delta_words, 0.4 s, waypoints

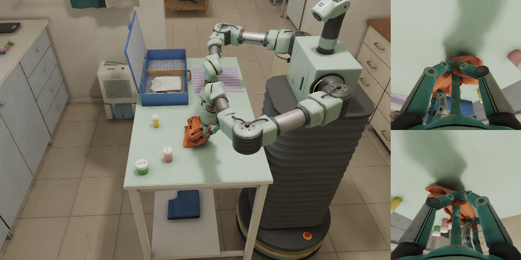R 51 924 1158, -8 99 -13, 54 -6 -84, 7, tips 0 -5 148, 9 8 148, -15 10 145. L 52 925 1032, -9 99 12, -47 6 -88, 7, tips 0 8 147, 7 -8 148, -14 -8 146. Base. Camera 1855, 0 66 75, 100 1 0

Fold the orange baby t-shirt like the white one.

R left 17 up 47 tipleft 5 close 7t500511494i487489492m507495496 L left 13 up 47 near 2 tipleft 5 close 7t500491495i488511492m509505495 B500500500
